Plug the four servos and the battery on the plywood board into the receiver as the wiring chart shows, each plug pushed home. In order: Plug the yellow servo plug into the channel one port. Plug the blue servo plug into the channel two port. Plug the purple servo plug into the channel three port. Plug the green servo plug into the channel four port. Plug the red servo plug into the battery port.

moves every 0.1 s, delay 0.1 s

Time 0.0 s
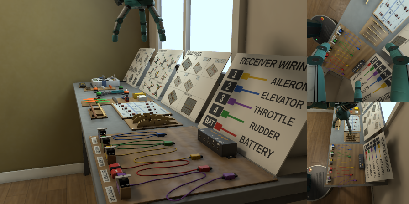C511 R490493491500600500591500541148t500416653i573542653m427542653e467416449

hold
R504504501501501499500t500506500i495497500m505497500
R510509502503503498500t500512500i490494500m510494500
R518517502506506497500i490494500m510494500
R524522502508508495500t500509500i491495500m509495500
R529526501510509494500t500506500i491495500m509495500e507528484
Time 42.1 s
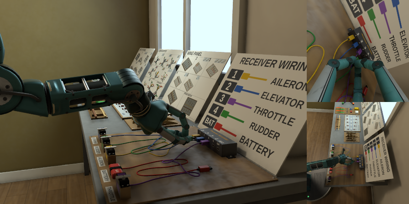C511 R525561444580553528554457428003t500487653i499499644m487507652e429517389

R520511496
R514510501
R507507503499500500500
hold
R499500500
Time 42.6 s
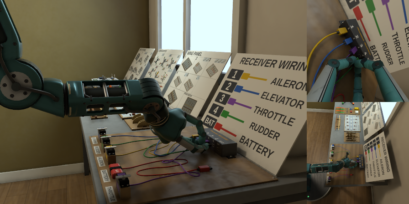C511 R533565443580552530555456429003t500487653i499499644m487507652e435516390

hold
hold
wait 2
R502500500501499499500
R503500500502499499500
R503500501
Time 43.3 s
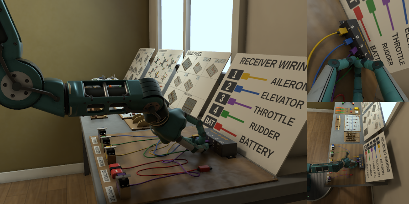C511 R533565443580551531555456429003t500487653i499499644m487507652e435516390

R503500501
R503500501
hold
R502500500
R502500500
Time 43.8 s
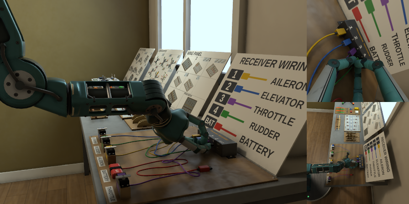C511 R534565443580551531555457429003t500487653i499499644m487507652e437515391

R503500501
R504500501i493496495
R506500502
R507500502
R509500503
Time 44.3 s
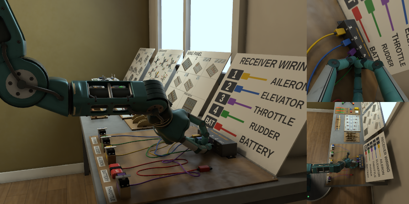C511 R535565443580552531555457429003t500487653i499499644m487507652e438515391

R511500503
R511500503
R511500503
hold
hold
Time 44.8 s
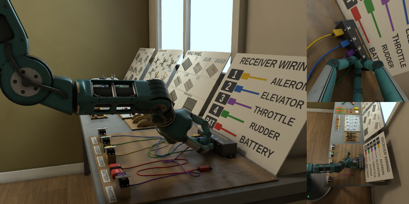C511 R536565444580552531556457429003t500487653i498499644m487507652e440514392

R507500502
R506500501
hold
hold
Ri494496496m525484482
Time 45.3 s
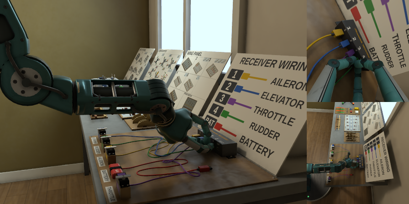C511 R536565444580552531556457429003t500487653i499499644m487507652e440514392

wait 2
R504500501t500511494i497498498m514491492
R503500500t500501500i499500500m501500500
R502500500t500499500i501500500m499500500
R501499499t500499500i502501500m499501500
R500497499t500498499
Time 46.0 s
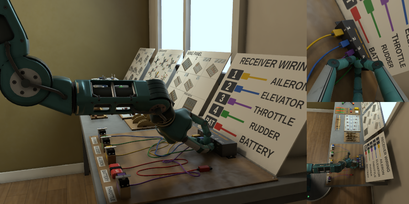C511 R536565444580551531555457429005t500485653i499499644m486508653e439514391

R498496499m499500499
R496494498t500500499
R493492498
R489485496t500501500m501500500
R486480493500501500500i506504504
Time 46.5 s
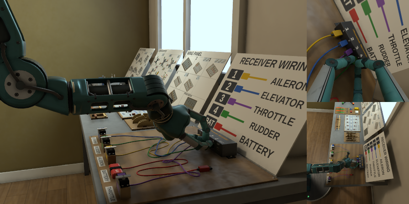C511 R533561442580551531555457429006t500483652i500500644m485509652e435516390

R482483480500504501500i510506506
R479491467500507502500i511506507
R478499457499508503500i508505505
R479503454499509503500i505503503m500500501
R480507455499508502500i503502502
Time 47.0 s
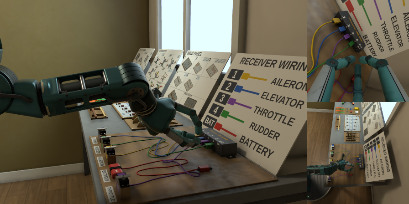C511 R523556425581555522549458423014t500484652i512507652m486508652e421518384

R482510459499506502500
R486511469
R491509480500501500500
R496505490
hold
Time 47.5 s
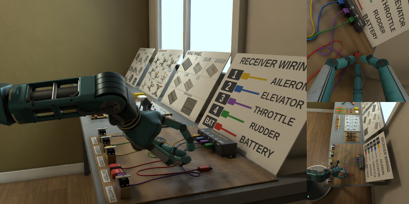C511 R517561411581556518545459421016t500484652i514508653m486508653e412519382

R500501500
hold
hold
hold
R509503502t500495500i505503500m496503500
R518507504t500494500m495503500
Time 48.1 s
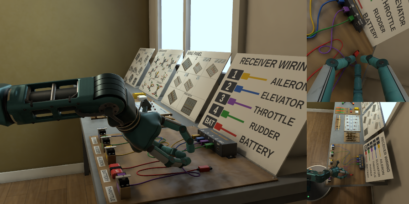C511 R517561411581556517545459421016t500484652i514508653m486508653e413519383

R523511506t500495500
R522513506
R516512504
R508510502
R502506500
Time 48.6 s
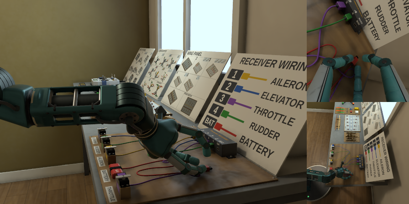C511 R527567413581556517545459421027t500478652i519511653m481511653e423518383

hold
R500502500
hold
hold
Rt500502501i497498500m502499500
Rt500507501i495497500m504497500
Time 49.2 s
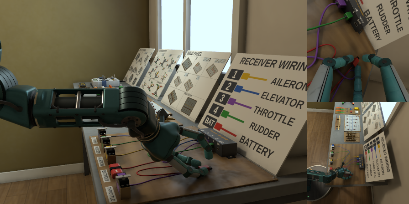C511 R527568414581556517545458421025t500479652i518511653m482511653e423518383

Rt500504500
R500502500t500506500i495497500m505497500
Rt500504500i496497500m505497500
R500502500t500505498i494497497m506497497
Rt500514493i485491491m516491491
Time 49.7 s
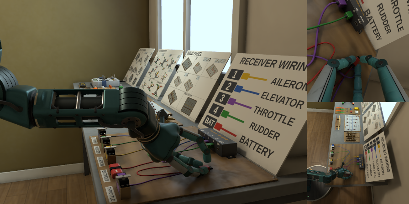C511 R527568413581556517545458421013t500485653i511506652m486508653e423518383

Rt500519490i480488487m522487486
Rt500517492i486492491m520489488
R500500501t500516492i494496496
R499494501t500515493i496498498m518490490
R499486500t500513494i498499499m516491491
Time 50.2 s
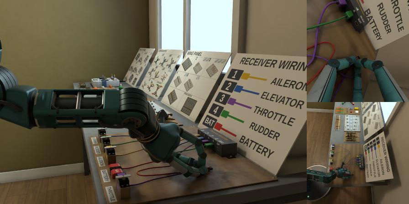C511 R527568414581556517545459421003t500486653i500500646m487508652e423518383

R499482500t500509496i503502502m511494495
R499483499m510494495
R499490500t500508497i504502503m509495496
R500496500t500505498i506503504m506497497
hold
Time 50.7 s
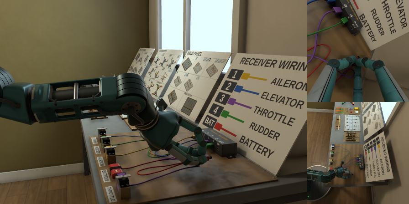C511 R526561413581556517545459421005t500486653i503501648m486508653e422518383

hold
hold
R502499510500498500500t500507497i499499499m508495496
R503498522499496500500t500510496i495497497m512493494
R505498535499493500500t500512495i493496496m514492493
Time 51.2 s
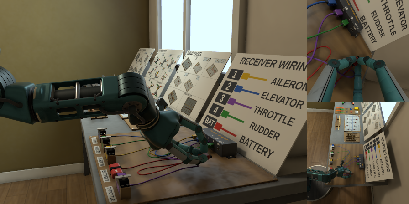C511 R527561416581556519547459422008t500486653i506503650m486508653e423518383

R506498542499492500500
R510502540499492500500
R513507532499494501500t500511494
R515510519500496501500t500513493i496498497m517490491
R513510509t500515492i494496495m519489489
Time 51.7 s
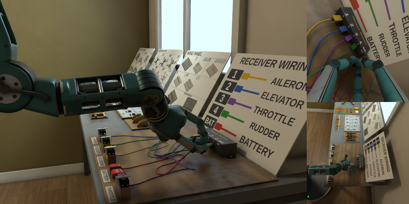C511 R532562435578557527555457429004t500487653i501501648m486508653e432517388

R507506503t500517491i492495494m521488487
R502502501t500515492i495497496m519489488
R500500500t500516492i495497496m520488488
hold
hold
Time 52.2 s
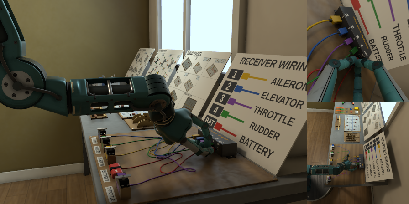C511 R534565436578557528556458429003t500487653i500500646m486508653e437515389

Rt500516491
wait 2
R500499500501501498500
R501499500501501497500
R501500501
R502501501
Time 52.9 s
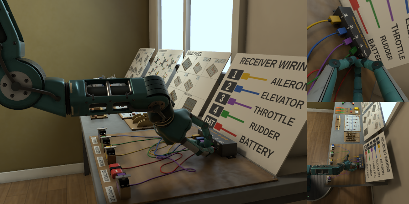C511 R535564436579555527555457428003t500487653i500500646m487508653e436515389

R503501501
R503500500
R502500500
R502500500
R502501501
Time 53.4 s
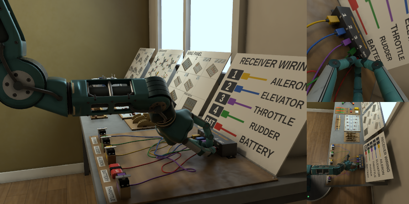C511 R536565436579554528555457428003t500487653i500500646m487508653e437515389

R503500501
R505500501
R507500502t500518491i493496495m522487486
R508500502t500520489i491494493m524485484
R510500502t500522487i489493491m526484481
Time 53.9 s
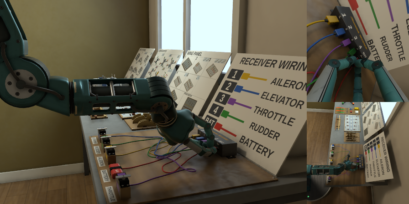C511 R537565437579555528555457428003t500487653i499500646m487508653e439515390

R510500502
R511500502m526484482
Rt500521488m526484482
R507500501
R506500501
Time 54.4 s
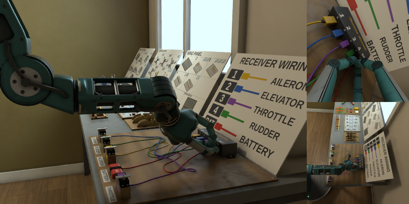C511 R538565437579555528555457428003t500487653i499499646m487508652e441514390

R504500501
hold
hold
Rm525484482
hold
Rm525484482
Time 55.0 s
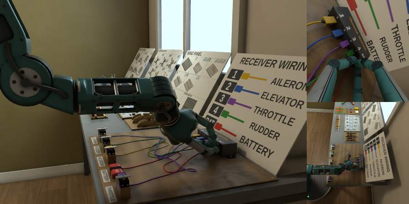C511 R538565437579555528555457428003t500487653i499499646m487508652e440514390

Rm525484482
R504500500t500516491i492495494m520487488
Rt500506497i497498498m507495496
R503500500t500499500i501500500m499500500
R502500499t500499500i501501500
R501499499t500499500i502501500m499501500
R500497499t500498500i503502501m498501500
R498495499
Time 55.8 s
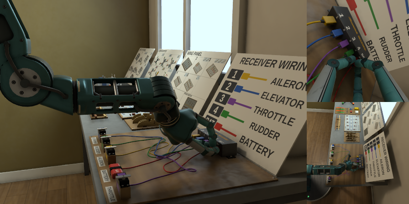C511 R538565437579555528555457428005t500484653i500500646m485508653e440514390

R495494498t500499499
R493493498m501500500
R491490497i502501500
R490489497i507504503
R493493498i509505505
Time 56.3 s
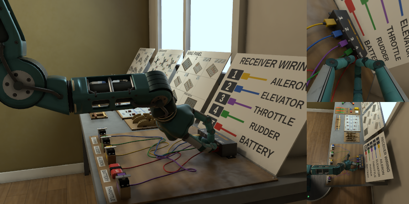C511 R535560436579555527555457428009t500483653i503502646m485509653e435516389

Ri509505505
Rt500501500i506504504
Ri504502502
R499499501t500498500i505503501m498501500
R494496503t500492500i509505500m493504500
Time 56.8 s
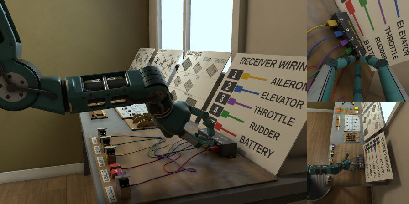C511 R534559435579554527555457428016t500483653i513508652m485509653e435516388

R487492507500501500500t500486500i513507500m489506500
R481488510500502501500m490506500
R478486512501503501500i507504500
R477484513501503501500
R477485513
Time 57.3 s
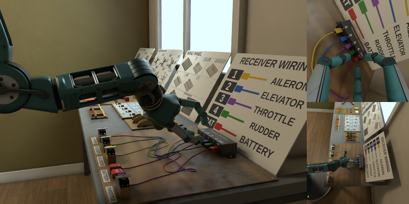C511 R526554440579555525553458426044t500470653i526515652m474515653e427517388

R481487511500502500500
R486491508500502500500
R492495504
hold
hold
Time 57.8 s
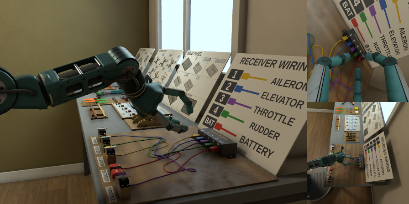C511 R518549444580556523551458425045t500469653i527515652m473515653e423518387

hold
hold
hold
hold
hold
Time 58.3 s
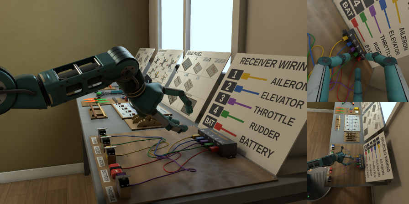C511 R518549444580556523551458425045t500469653i527515652m473515653e423518387

hold
hold
hold
hold
hold
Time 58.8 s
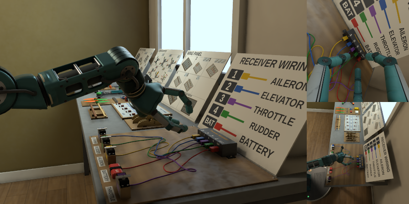C511 R518549444580556523551458425045t500469653i527515652m473515653e423518387

done
